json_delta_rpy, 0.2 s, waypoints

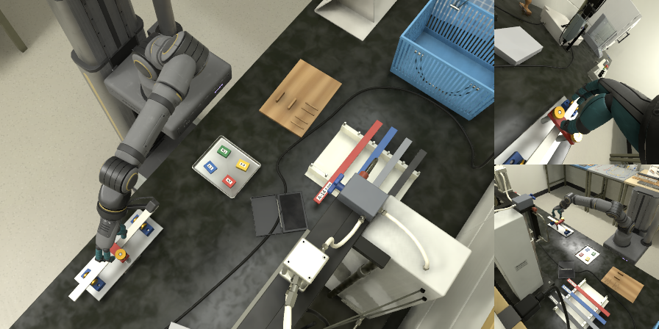R 339 -452 104, 3 -4 -100, 16 -99 5, 43, tips 12 12 104, 20 67 105, 5 68 105. Base. Camera 726 -457 1222, -23 29 -93, 79 61 0

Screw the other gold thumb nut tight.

{"arm": {"position": {"x": -29.5, "y": 46.7, "z": 70.0}, "rotation": {"roll": -13.1, "pitch": -7.9, "yaw": 1.0}, "thumb": {"thumb_x": 0.1, "thumb_y": -0.4, "thumb_z": 0.0}, "index": {"index_x": 0.0, "index_y": -0.7, "index_z": 0.0}, "middle": {"middle_x": 0.0, "middle_y": 0.1, "middle_z": 0.0}}, "base": {"forward": 0.9, "left": 0.7, "turn_left": 0.0}}
